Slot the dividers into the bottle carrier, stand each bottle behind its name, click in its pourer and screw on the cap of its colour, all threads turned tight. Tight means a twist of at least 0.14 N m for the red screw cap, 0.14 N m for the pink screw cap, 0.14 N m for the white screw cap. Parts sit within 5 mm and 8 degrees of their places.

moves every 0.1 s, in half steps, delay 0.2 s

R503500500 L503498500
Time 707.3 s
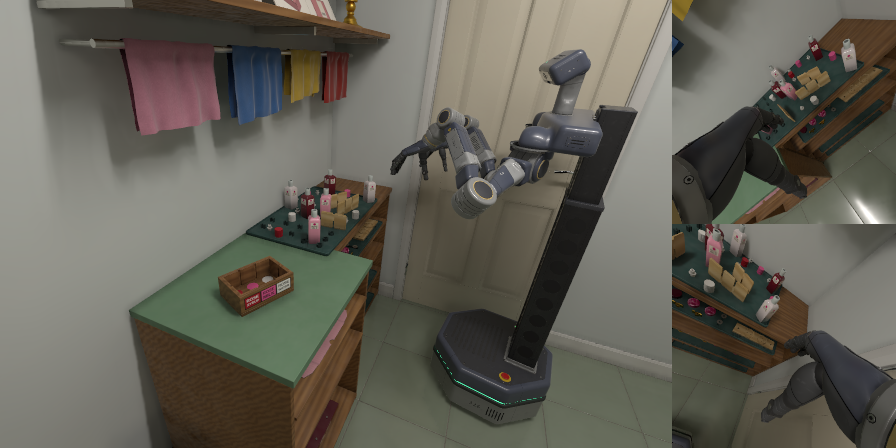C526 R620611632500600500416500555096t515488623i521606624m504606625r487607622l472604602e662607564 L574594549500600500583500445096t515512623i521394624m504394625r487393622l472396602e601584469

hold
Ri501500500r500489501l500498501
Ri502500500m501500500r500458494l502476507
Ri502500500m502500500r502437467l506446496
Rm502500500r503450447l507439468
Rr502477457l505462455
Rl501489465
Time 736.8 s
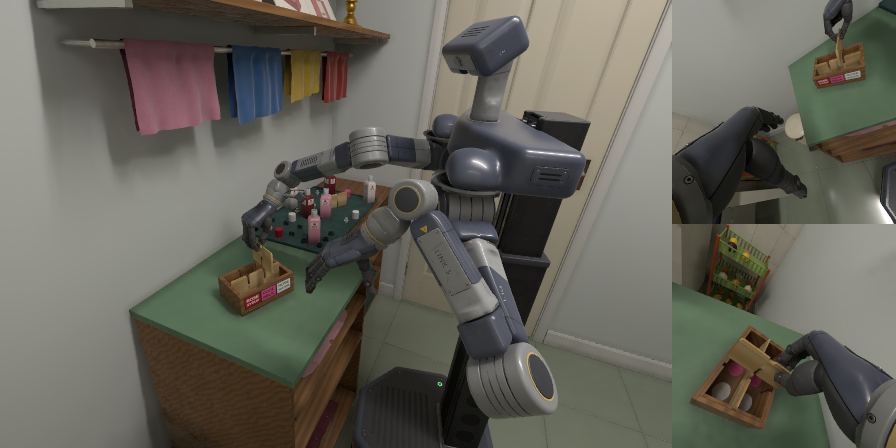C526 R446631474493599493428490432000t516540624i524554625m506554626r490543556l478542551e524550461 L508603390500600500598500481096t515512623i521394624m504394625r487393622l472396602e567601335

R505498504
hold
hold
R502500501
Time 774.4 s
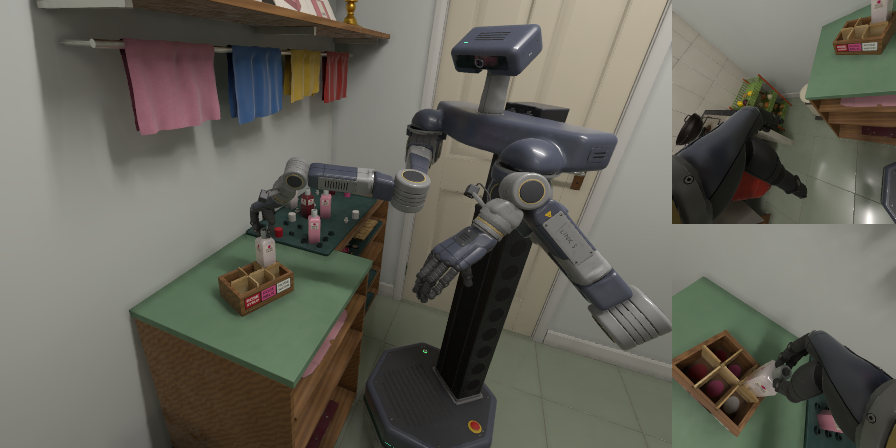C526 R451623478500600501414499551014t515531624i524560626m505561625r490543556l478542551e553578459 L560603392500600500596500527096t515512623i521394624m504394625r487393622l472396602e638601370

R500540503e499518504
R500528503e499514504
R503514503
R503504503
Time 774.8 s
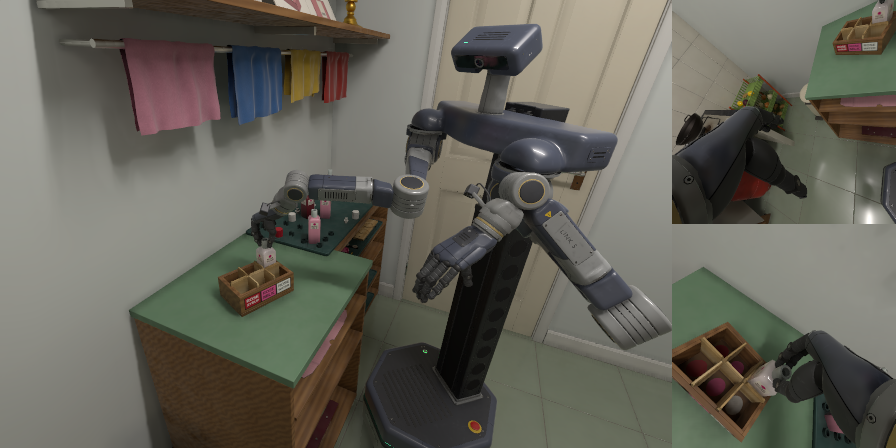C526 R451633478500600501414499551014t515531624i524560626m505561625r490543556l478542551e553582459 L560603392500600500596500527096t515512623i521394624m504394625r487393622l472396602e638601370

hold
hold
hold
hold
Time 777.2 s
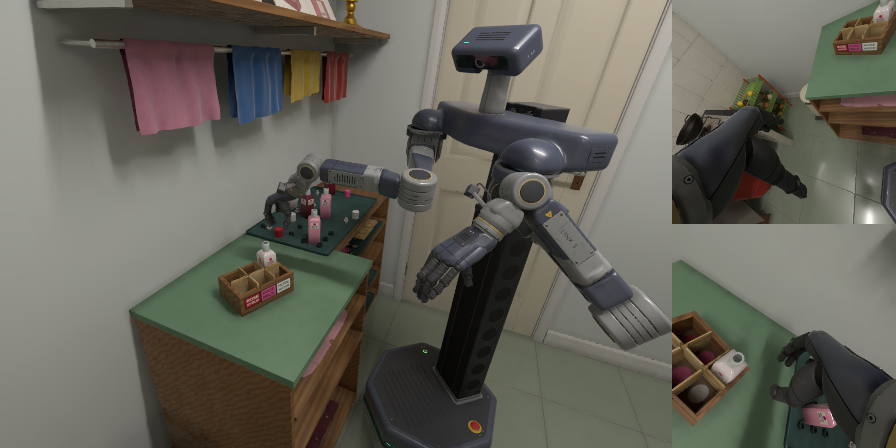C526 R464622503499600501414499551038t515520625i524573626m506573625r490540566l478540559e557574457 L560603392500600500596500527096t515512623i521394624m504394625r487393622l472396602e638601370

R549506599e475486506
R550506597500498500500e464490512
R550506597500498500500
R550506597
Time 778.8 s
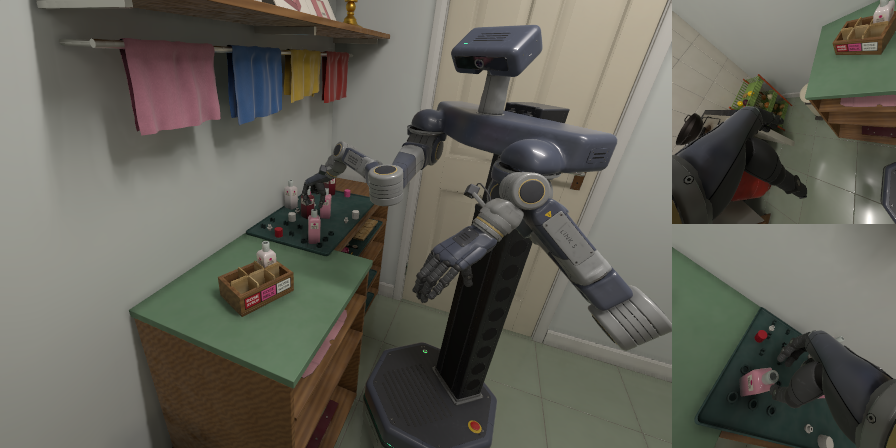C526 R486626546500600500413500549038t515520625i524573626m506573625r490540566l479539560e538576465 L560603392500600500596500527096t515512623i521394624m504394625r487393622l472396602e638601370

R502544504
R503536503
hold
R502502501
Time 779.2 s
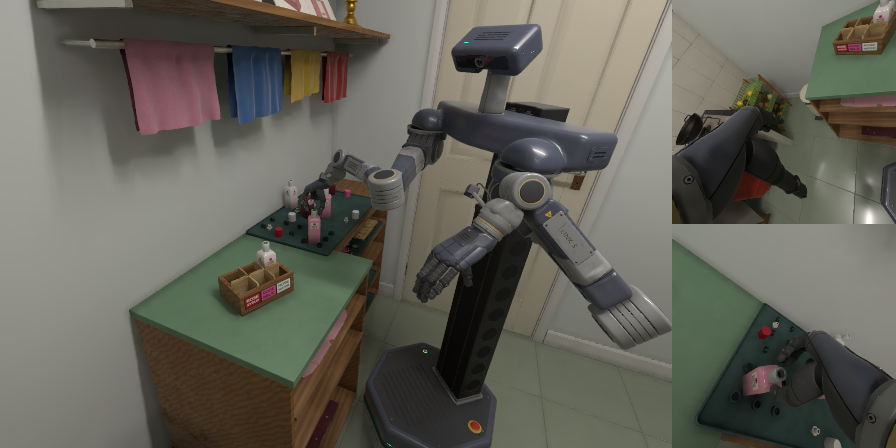C526 R486634547500600500413500549038t515520625i524573626m506573625r490540566l479539560e539581466 L560603392500600500596500527096t515512623i521394624m504394625r487393622l472396602e638601371

hold
hold
hold
hold
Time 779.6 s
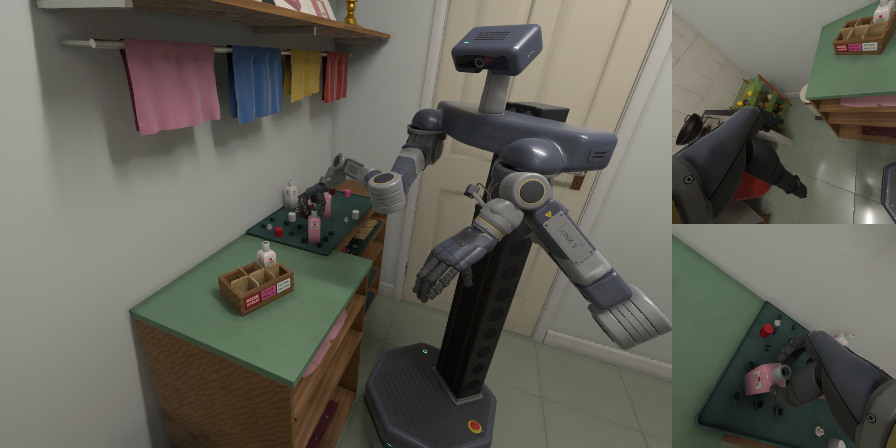C526 R486635547500600500413500549038t515520625i524573626m506573625r490540566l479539560e539581466 L560603392500600500596500527096t515512623i521394624m504394625r487393622l472396602e638601371

R501502506
hold
hold
R502500504
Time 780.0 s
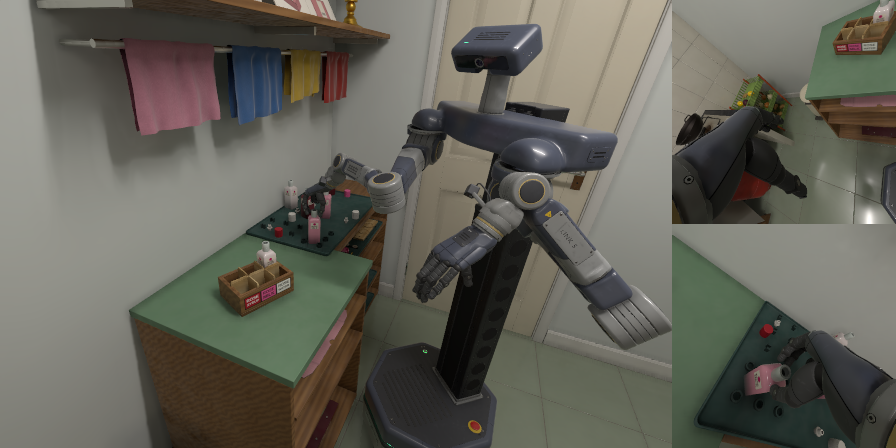C526 R486635547500600500413500549038t515520625i524573626m506573625r490540566l479539560e539581466 L560603392500600500596500527096t515512623i521394624m504394625r487393622l472396602e638601371

hold
Rt500503500i500497500m500498500
Rt500506500i500494500m500495500
Ri500494500m500495500
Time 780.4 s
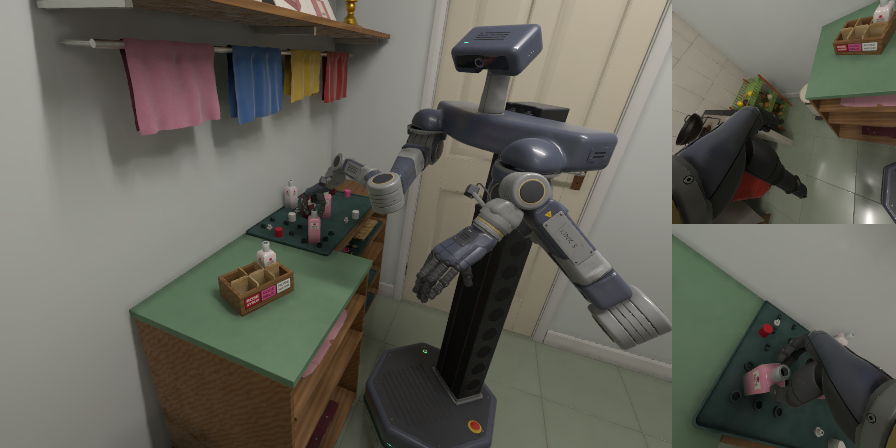C526 R486635547500600500413500549037t515521625i524573626m506573625r490540566l479539560e538581466 L560603392500600500596500527096t515512623i521394624m504394625r487393622l472396602e638601371

Rt500505500i500494500m500495500
Rt500505500i500494500m500495500
Rt500505500i500494500m500495500
Rt500500499i500493500m500495500
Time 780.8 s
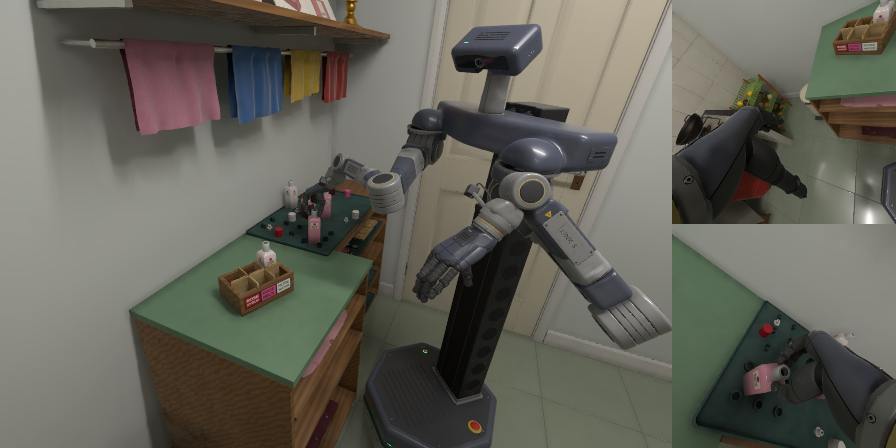C526 R486635547500600500413500549025t515527625i524566626m506567625r490540566l479539560e538581466 L560603392500600500596500527096t515512623i521394624m504394625r487393622l472396602e638601371

Ri500493500m500495500
Ri500499500m500495500
Rt500501500i500501499m500495500
Rt500501500m500495500
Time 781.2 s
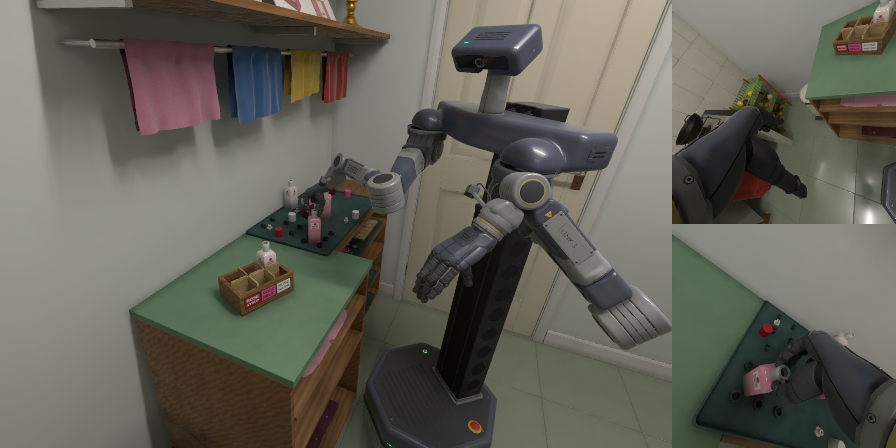C526 R486635547500600500413500549019t515526624i524559626m506560626r490540566l479539560e538581466 L560603392500600500596500527096t515512623i521394624m504394625r487393622l472396602e638601371

Rm500494499
Rt501506499i499496499m500498498
Rt501512497i499493498m500496497r500500498l500500498
Rt502518495i499491497m500494496r500500497
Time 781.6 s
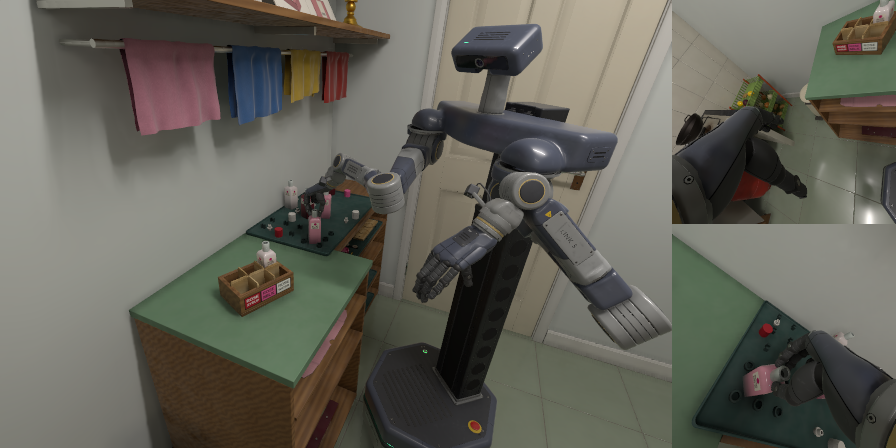C526 R486635547500600500413500549018t515525624i524561625m506556626r490540566l479539560e538581466 L560603392500600500596500527096t515512623i521394624m504394625r487393622l472396602e638601371

R500486497t501514496i499494498m500494497l501500497
R496466489500498500500t501513497r500500497
R488448470500492500500t501514497i498493498r500500497l501501497
R480434448500488500500t502516496i498492498m499493497r500500497e526450475
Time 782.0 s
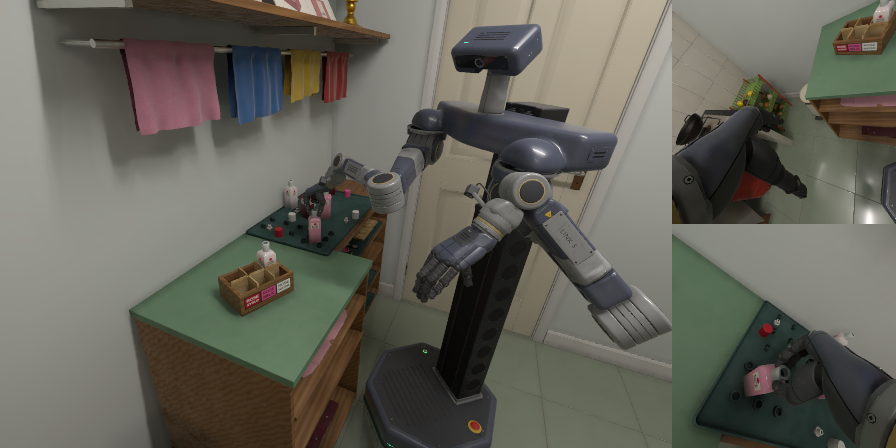C526 R485633546500600500413500548015t515527624i524559625m507557625r490540563l479539557e539579465 L560603392500600500596500527096t515512623i521394624m504394625r487393622l472396602e638601371

R474434430500486500500t502518495i498490497m499492496r500500497l500500498e537452473
R470440422500484500500r500500497l500500498e542462477
R467448420500482500500l500500498e539466480 Le500500500
R466452418499480502500r500501498l500501498e534470484
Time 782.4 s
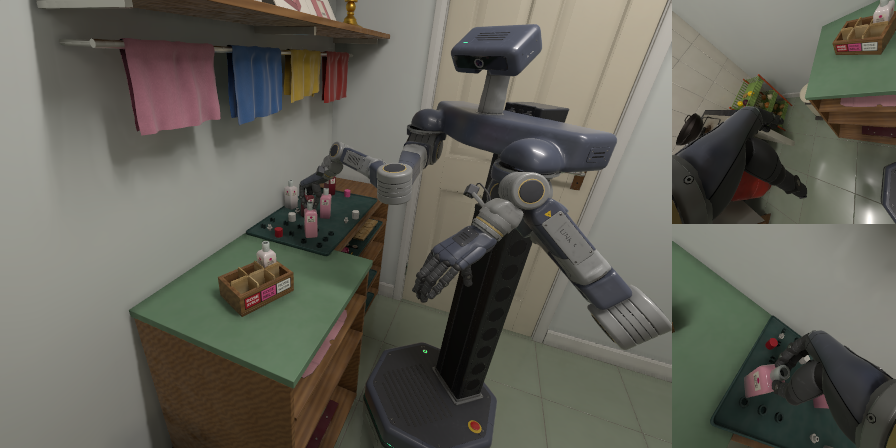C526 R479619531500600501408500539015t515528624i523559626m506557625r490540559l479540554e547570460 L560603392500600500596500527096t515512623i521394624m504394625r487393622l472396602e638601371

R467454417499480502500e530478488
R467452417500482500500e530480488
R467454417500482500500r499501499l500501499e520482491
R467454417499482502500e517480495
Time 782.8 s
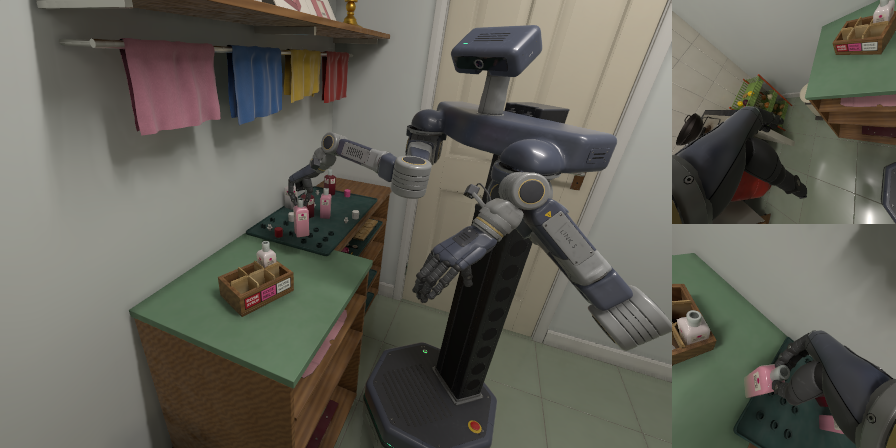C526 R473611515500600501404500527015t515528624i523559626m506557625r491541557l479541552e554565457 L560603392500600500596500527096t515512623i521394624m504394625r487393622l472396602e638601370

R467454417499482502500e513478497
R467454417499480502500r500502499e506478499
R467454417499480502500e499482502
R467454417499482502500e492482504
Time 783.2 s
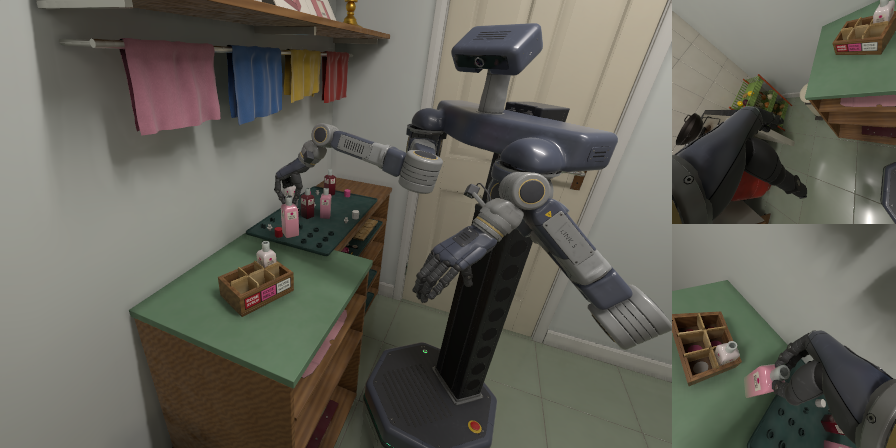C526 R465601496499600501401499513015t515528624i523559626m506557625r490541557l478541551e557561456 L560603392500600500596500527096t515512623i521394624m504394625r487393622l472396602e638601370

R465464416500482500500e489486504
R465476413500480500500e489490504
R467502417499482502500e486502504
R471534425497484500500
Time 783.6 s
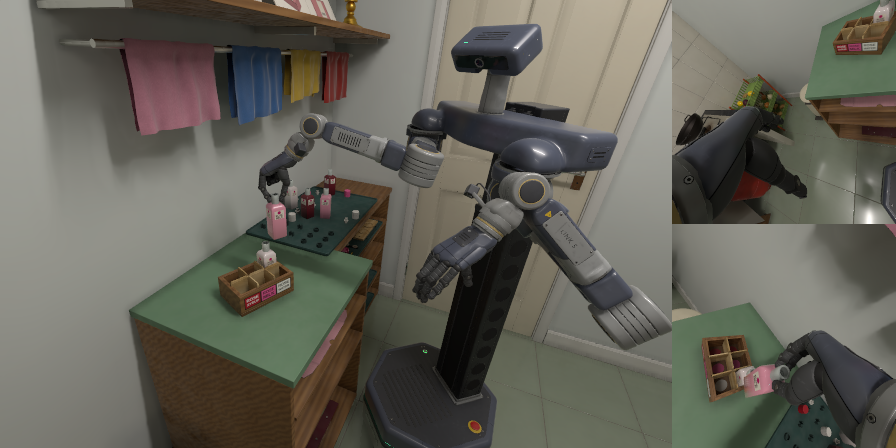C526 R457593476499600501400499498015t515528624i523559626m506557625r490543556l478541551e555558457 L560603392500600500596500527096t515512623i521394624m504394625r487393622l472396602e638601371

R478564444497486500500
R486582466499492502500
R496578486499496502500e500538500
R500558497e503524500
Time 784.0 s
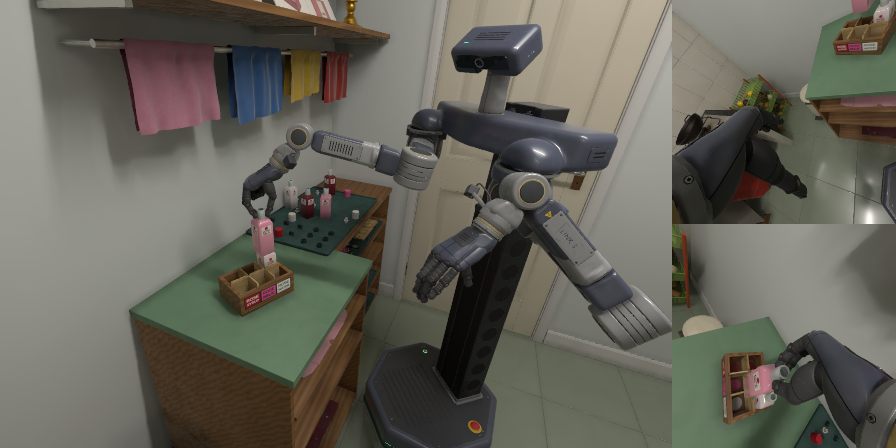C526 R451605460499600500401499487015t515528624i523559626m506557625r490543556l478541551e553565457 L560603392500600500596500527096t515512623i521394624m504394625r487393622l472396602e638601370

R502532501
R503510503500500500500
hold
hold
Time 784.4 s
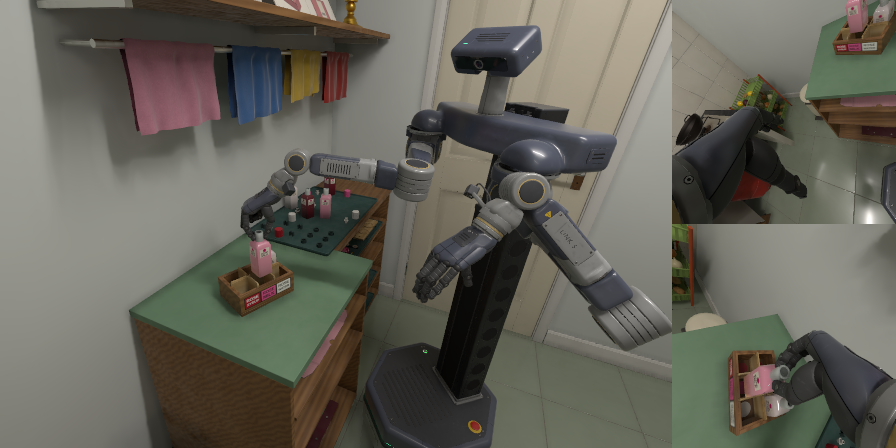C526 R451614460499600500401499486015t515528624i523559626m506557625r490543556l478541551e553569457 L560603392500600500596500527096t515512623i521394624m504394625r487393622l472396602e638601370

Rt501518495m500493497
hold
hold
hold
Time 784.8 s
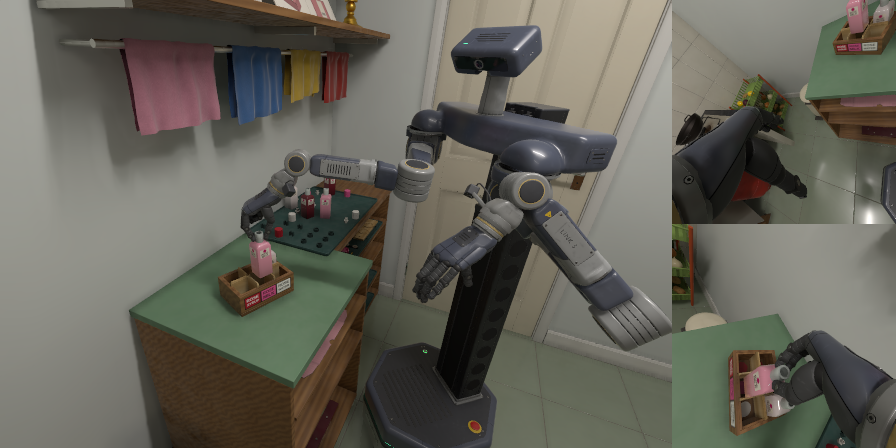C526 R451614460499600500401499486015t515528624i523559626m507557625r490543556l478541551e553568457 L560603392500600500596500527096t515512623i521394624m504394625r487393622l472396602e638601370

hold
R502498501497504500500
R502502501496508502500
R502504501
